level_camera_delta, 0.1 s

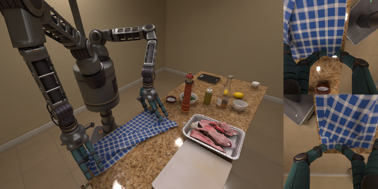R -409 740 511, -1 100 0, 70 1 -71, 32, tips 0 -32 232, 37 164 206, 0 28 234, -37 164 207. L 17 740 916, 0 100 1, -70 -1 71, 35, tips 0 34 232, 37 -160 210, 0 -29 234, -37 -159 211. Camera 1679, -3 53 84, 100 6 0

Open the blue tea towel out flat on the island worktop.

R502505499500500499493t500505500i500500500m500496501r500500500 L501505499499500499492t500494500i500496496m500504500r500495495
